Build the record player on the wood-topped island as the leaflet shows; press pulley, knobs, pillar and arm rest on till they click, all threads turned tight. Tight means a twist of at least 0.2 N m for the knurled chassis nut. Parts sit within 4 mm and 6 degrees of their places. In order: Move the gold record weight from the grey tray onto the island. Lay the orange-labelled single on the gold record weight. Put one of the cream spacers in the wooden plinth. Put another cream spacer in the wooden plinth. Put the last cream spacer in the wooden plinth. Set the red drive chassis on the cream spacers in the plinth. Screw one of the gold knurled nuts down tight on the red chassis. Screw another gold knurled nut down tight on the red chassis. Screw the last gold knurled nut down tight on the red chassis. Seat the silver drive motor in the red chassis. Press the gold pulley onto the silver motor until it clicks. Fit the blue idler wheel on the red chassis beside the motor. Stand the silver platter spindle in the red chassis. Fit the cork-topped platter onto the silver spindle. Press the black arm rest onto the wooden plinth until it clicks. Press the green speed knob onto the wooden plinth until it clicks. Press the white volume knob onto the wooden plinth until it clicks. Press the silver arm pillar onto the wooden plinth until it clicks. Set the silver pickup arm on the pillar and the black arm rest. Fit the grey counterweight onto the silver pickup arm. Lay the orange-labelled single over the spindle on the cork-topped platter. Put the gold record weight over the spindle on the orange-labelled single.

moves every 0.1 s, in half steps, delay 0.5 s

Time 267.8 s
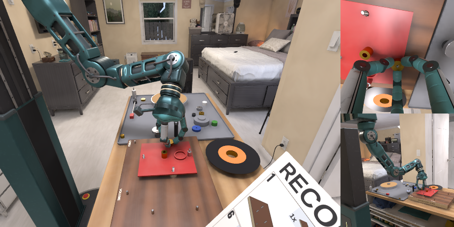C528 R498588367500600500532500595018t500484651i515509651m484509652e441539399

Ri462480468
Ri462480468
Rt500528482i462480468
Rt500527483i464481470m538479468
R503500501500504500500t500514493i480490488m521488488
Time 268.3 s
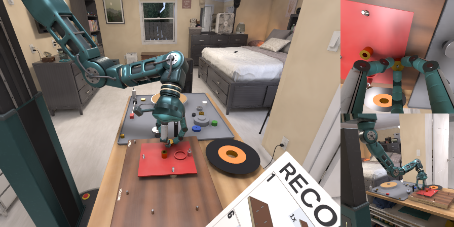C528 R498588367500600500531500595018t500484650i515509651m484509652e440540399

R504498502500506500500t500499500i499500500m501500500
R506498501500506500500i501500500m499500500
Rt500499500i501500500m499501500
R504482502499500498500t500499499i501500499m499501499
R502454503498498497500t500498499i501501499m497501500
R494442513497496492500t500494500i504502499m496502500
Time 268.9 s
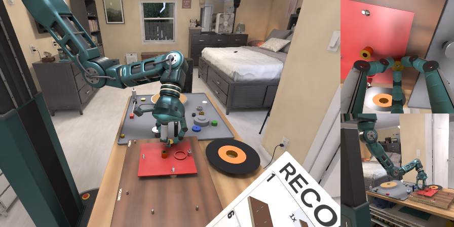C528 R498588367500600500530500595018t500485650i515509651m484509652e440540399

R487448528495492489500t500495501i504502500m496502500
R476466557494482487500t500496502i503502501
R469482586497472488500t500498501
R461494611498464489500
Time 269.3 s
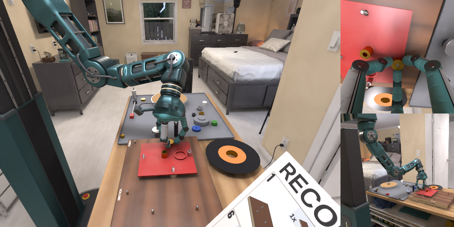C528 R499588367500600500533500594023t500481651i518510653m482510652e441539399

R457498623497460492500
R454500629498458494500
R454502629499458496500
R455502627501458497500
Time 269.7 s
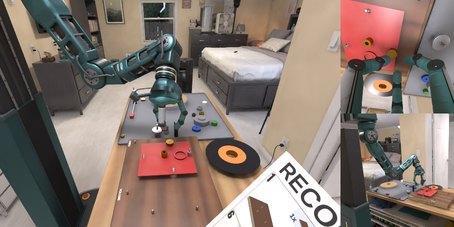C528 R498577371507600497528501596032t500476651i521512652m479512652e436542402

R457502626502458499500
R458506627503458501500
R459512629503458501500
R459518629503458501500
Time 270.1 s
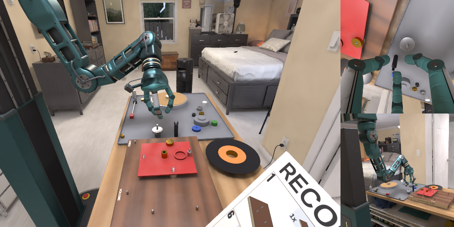C528 R489576397516599498499502600034t500475652i522513652m478513652e422549412

R458524627502458503500
R458528627500458507500
R459528629497458509500
R460528628494458513500
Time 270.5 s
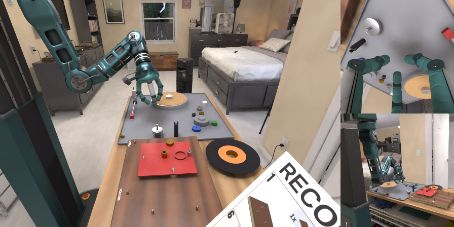C528 R482576420517598501474503596034t500475652i522513652m478513652e412551416

R462526629491458516500
R463528621490462514500
R467528604491468511500
R475534574496476508500
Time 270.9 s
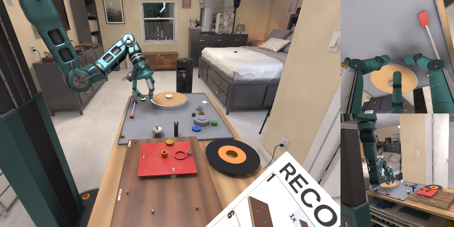C528 R472580450514599507443503582034t500475652i522513652m478513652e409551421

R485538546499484503500
R493532519
R497514507
R500502500501500502500
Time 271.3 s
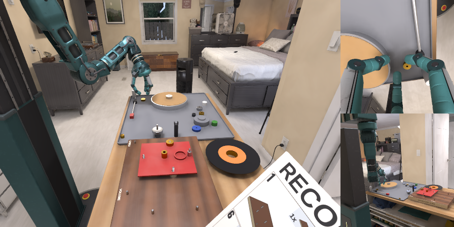C528 R465585473505600503424501565034t500475652i522513652m478513652e412548433

R500500500
hold
R501510502
R501524502
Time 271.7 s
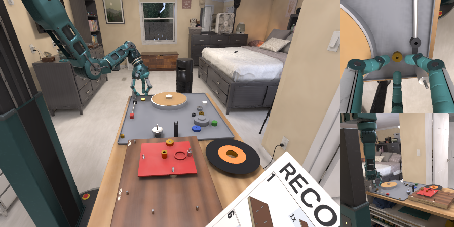C528 R460593487500600500415500553034t500475652i522513652m478513652e413546439

R502532499
R501532497
R500524500
R500514500
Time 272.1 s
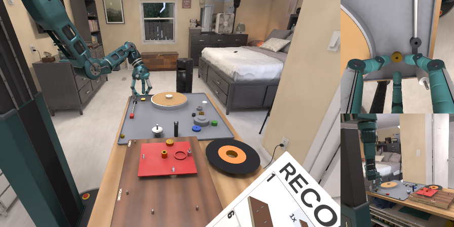C528 R460594487500600500415500553034t500475652i522513652m478513652e413546439

hold
R500502500
hold
hold
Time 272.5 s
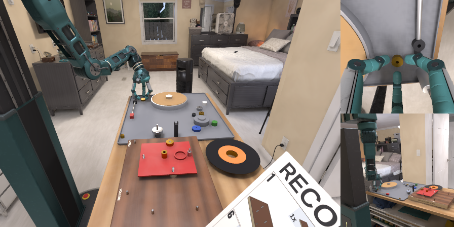C528 R460599487499600500415500553034t500475652i522513652m478513652e413546439

hold
Rt500504500i496498500m503498500
hold
Rt500504500i496497500
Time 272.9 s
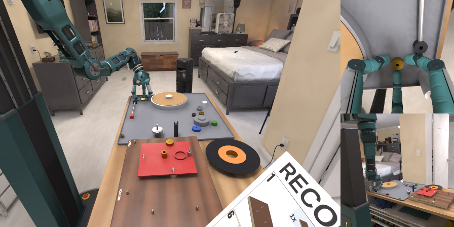C528 R460601487500600500415500553034t500475652i522513652m478513652e412546439

Rt500504500i495497500m503498500
Rt500504501m503498501
Rt500504501i498499500m503498501
Rt500499500i500500499m504498500
Rt500501499i498499499m501499499
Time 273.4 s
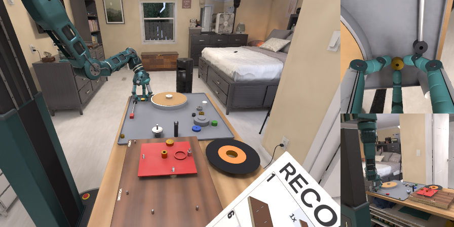C528 R460601487500600500415500553028t500478652i519511653m480511652e412546439

Rt500507497i492495497m506496497
Rt500511496i488493495m510495495
R499482498
R501454497
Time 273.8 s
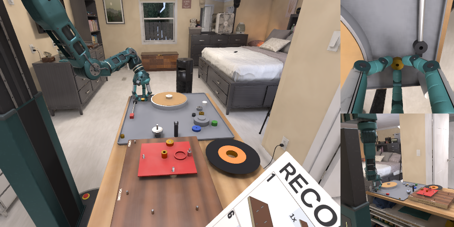C528 R460601487500600500415500553023t500481653i517510653m483510653e412546439

R503436491i489493494
R507434478
R514446449500502500500i488493494m510494495
R523460419500506500500t500510495i487492493m511494494
R531472395500508500500t500511495i485491492m513493493
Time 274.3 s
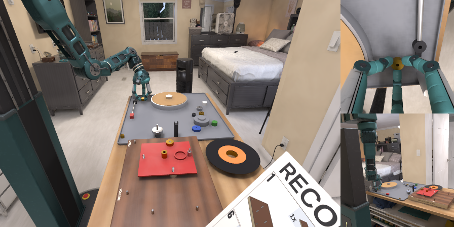C528 R460600487499600500415500553020t500482653i516509653m484509652e412546439

R535476380500508500500t500512495i485491492
R538478373498508501500i485491492
R537478372497508499500i485491492
R538476373497508499500i485491492
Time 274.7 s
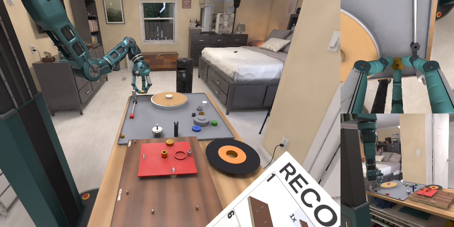C528 R462586480500600501415500553020t500482653i516509653m484509652e413547437

R538476373499506498500
R538476373499506498500
R537478372497508499500
R537480372498508501500
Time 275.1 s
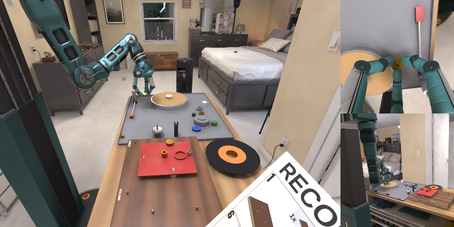C528 R469581455499600501419499558020t500483653i516509653m485509652e411550425

R540484372499508498500
R540492372499508498500
R540498372497508499500
R541502371497508499500
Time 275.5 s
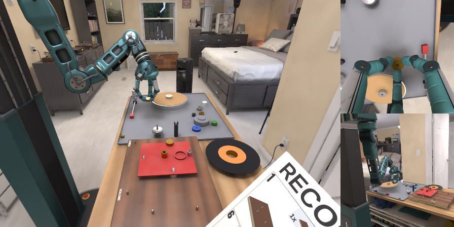C528 R476576429500600501422499562020t500483653i516509653m485509652e410552417

R540502370499508498500
R540502370499508498500
R540502370499508498500
R541504371497508499500
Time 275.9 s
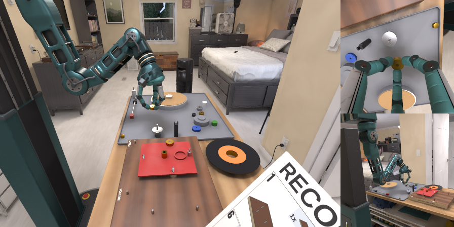C528 R483574402500600501425499567020t500483653i516509653m485509652e414551411

R540502372497508499500
R538502378499508498500
R535504390499506498500
R529510413499504498500
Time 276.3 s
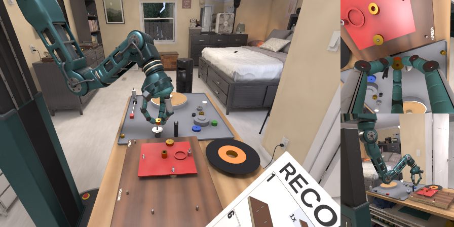C528 R491574375500600501429499571020t500483653i516509653m485509652e421549404

R520518441499504498500
R512516468
R507510488i484490491m513494494
R503502498i484490491m513494494
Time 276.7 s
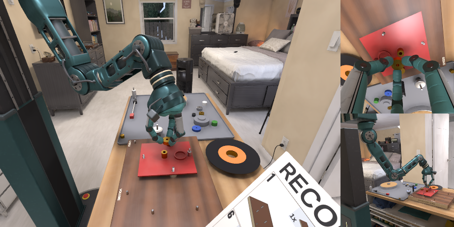C528 R498575350500600501433499575020t500483653i516509653m485509652e431543392

Ri484490491m513494494
Ri484490491m513494494
Ri484490491m513495494
Ri484490491m513495494
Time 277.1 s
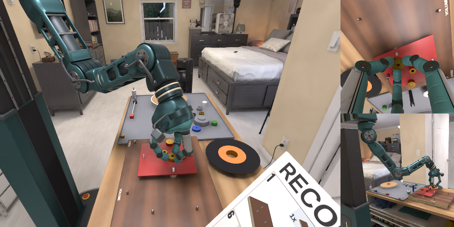C528 R501578338500600501435499576019t500484652i517510653m485509652e436539385

R500504500i484490491m513495494
R500508500t501510495i484490491m513495494
R500512500t501510495i484490491m513495494
R500512500t501510495i484490491m513495494
R500512500i484490491m514495494
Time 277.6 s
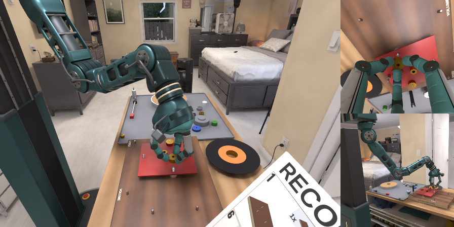C528 R501578338500600500435500576019t500484652i517510653m485509652e436539385

R500510500i484490491m514495494
R501512502i484490491m514496494
R501512502t501510496i484490491m514496494
R500512500t501510496i484490491m514496494
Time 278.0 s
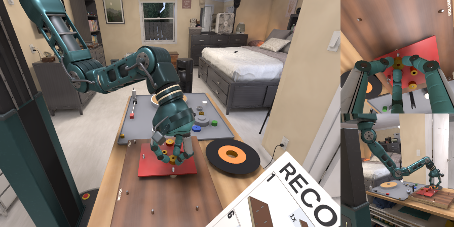C528 R501580338500600500435500576019t500484652i517510653m485509652e435539385

R500510500t501510496i484490491m514496494
R500512500i484490491m514496494
R500512500t501510495i484490491m514496494
R500512500t501510495i484490491m514496494
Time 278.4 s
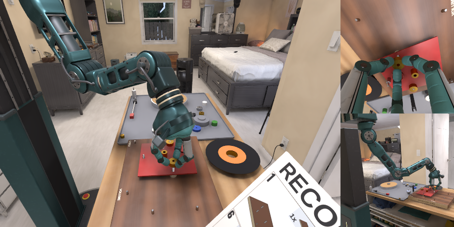C528 R502582338500600500435500576019t500484652i517510653m485509652e435539385

R500512500i483490491m513496494
R500510500t501509496m514496494
Rt501509496m514497494
Rt501509496m514497494
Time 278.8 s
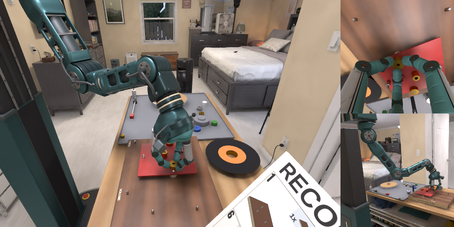C528 R502585338500600500435500576019t500484653i517510653m485509652e435540385

Rt501509496m513497494
Rt501509496m513497494
Rt500505498i490494495m508498497
Rt500501500i499499500m501500500
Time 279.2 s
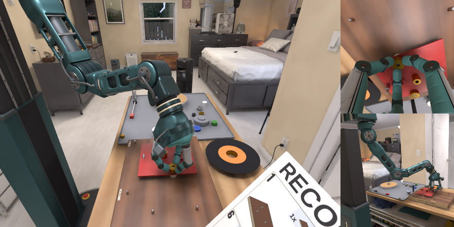C528 R502587338500600500435500576019t500484652i517510653m485509652e434540385

Rt500499500i501500500m499500500
Rt500498500i501501500m499501500
Rt500498500i501501500m498501500
Rt500497500i502501500m498501500
Rt500496500i503502499m496502500
Ri502501499m497501500
Ri500500499
Rt500499500
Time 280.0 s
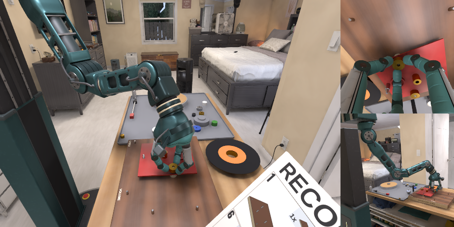C528 R502587338500600500435500576023t500482653i519511654m483510652e434540385

R503500501
R508502502
R512504507
R507502514
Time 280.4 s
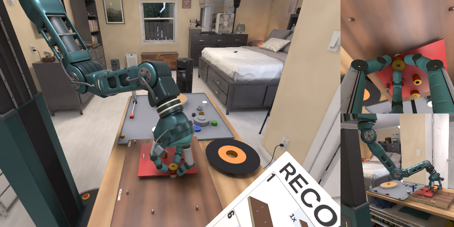C528 R502587338500600500435500576030t500477653i521512653m480512653e434540386

R501502519
R491500516i496498499
R487500506i495497499
R486500493
R477502487i499500500
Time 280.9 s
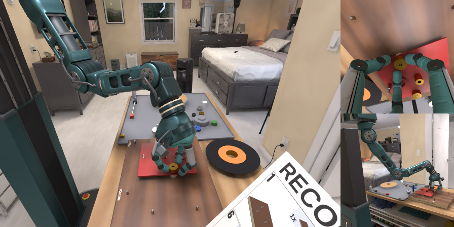C528 R503588339500600500435500576032t500477653i523513653m480512653e435539386

R463500488t500501499
R459500486i501501500
R476502478t500505498
R503500479t500505498
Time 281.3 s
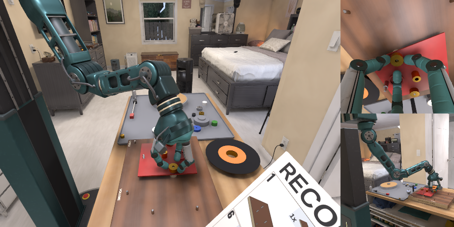C528 R502588341500600500435500576030t500476653i520511652m480512653e434541387

R532498490t500501500
R545500496
R550498478
R542500472m504498499
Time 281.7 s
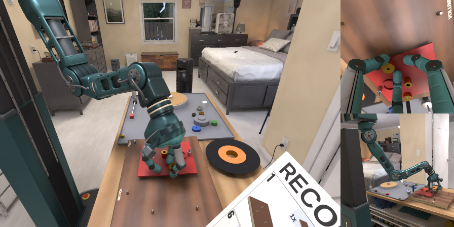C528 R495588338500600500435500576031t500475653i520511652m480512653e430543387

R534500489m506497498
R516500516
R489498534m501500500
R475498538
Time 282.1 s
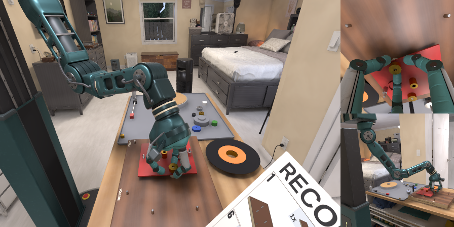C528 R501588336500600501435500576033t500477652i520512652m476514654e433540385

R484502537
R495500528
R492500517i496498499
R489500505i496498499
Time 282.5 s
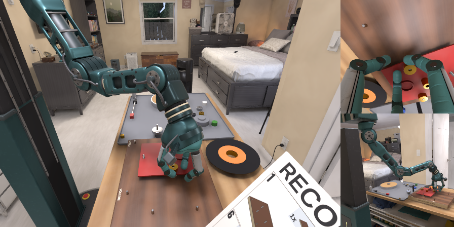C528 R506588335500600500435500576029t500477652i520512652m481511652e439536382

R486502493i498499499
R478502486
R462500487i501500500
R458500485
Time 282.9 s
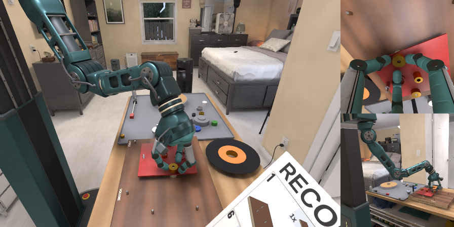C528 R503588340500600500435500576032t500477652i523513653m480511653e435540387

R474502476
R503502479t500505498
R532500490t500501500
R545500496
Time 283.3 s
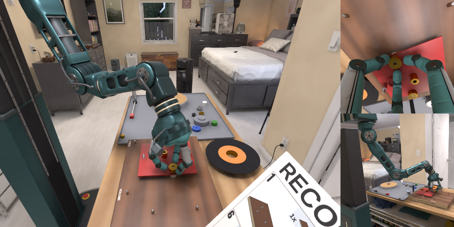C528 R500588339501600500435500576031t500474653i519511652m480511653e433541387

R550498478
R543502474
R534502489m505497498
R517500515m504498498
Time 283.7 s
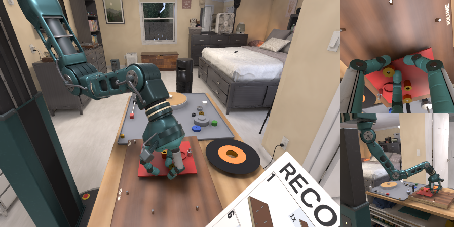C528 R496588336500600501435499576030t500477652i520512652m480512653e430542386

R490498531
R477498537m500500501
R484500537m499501501
R493500529
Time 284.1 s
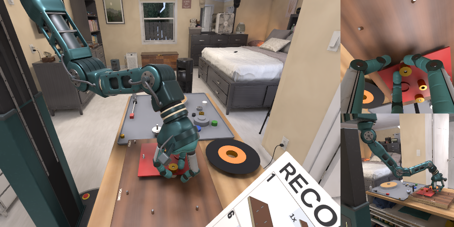C528 R505588333500600501435499576031t500477653i520512652m479512653e437537382

R492502517i496498499
R489502505i496497499
R486500493i498499500
R477500487
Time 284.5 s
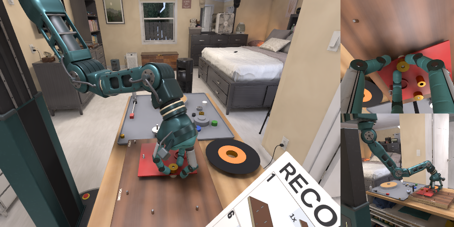C528 R503588338500600500435500576032t500477653i523513653m481511652e436539385

R462500487i501500500
R459500486t500502499
R476502478t500504498
R504502478t500505498
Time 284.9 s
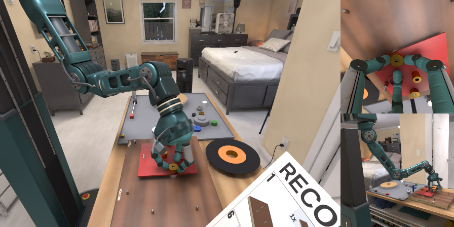C528 R502588341500600500435500576030t500476653i520511652m480512653e434541387

R532500490t500501499
R545500496
R550500478t500499501
R533502478
